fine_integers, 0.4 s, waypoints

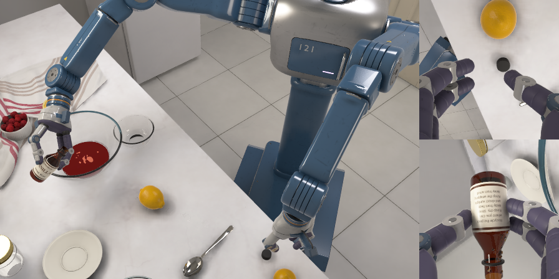R 689 -572 1078, 90 29 -34, -43 37 -83, 33, tips 0 -25 145, 12 25 146, -12 27 147. L 664 47 999, -4 -3 -100, 63 -77 0, 33, tips 0 25 145, 12 -24 147, -12 -24 147. Camera 1126 28 1887, -61 -23 -76, -34 94 0
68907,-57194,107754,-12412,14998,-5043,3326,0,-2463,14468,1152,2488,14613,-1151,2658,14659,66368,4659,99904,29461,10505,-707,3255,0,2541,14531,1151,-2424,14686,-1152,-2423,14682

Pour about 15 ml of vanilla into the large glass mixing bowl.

73766,-53376,107277,-9618,17203,-4042,1881,0,64,13471,1151,475,13924,-1151,477,13991,66324,4700,99910,29452,10499,-723,3228,0,2545,14555,1151,-2420,14713,-1152,-2495,14617
